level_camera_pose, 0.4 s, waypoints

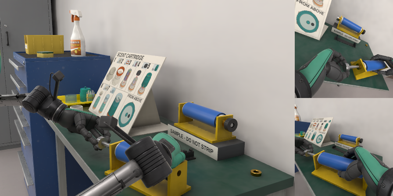R 5 288 659, -25 72 65, 60 -41 69, 40, tips 15 20 124, 21 77 125, 4 73 125, -13 68 121, -28 71 109. L -128 284 793, 56 50 -67, -69 -17 -71, 25, tips 16 -25 124, 21 -65 126, 4 -66 125, -12 -59 122, -27 -61 109. Base. Camera 342, 0 20 98, 100 0 0
R501572415475572565560459569040t500500500i500500500m500500500r500500500l500500500 L468571448556550433431483429025t500500500i500500500m500500500r500500500l500500500 B500500500

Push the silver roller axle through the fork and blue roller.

R501572415475572565561459568026t503527493i499483497m500491497r500499500 L469571448556550434431483429010t502485496i499510498m500505498
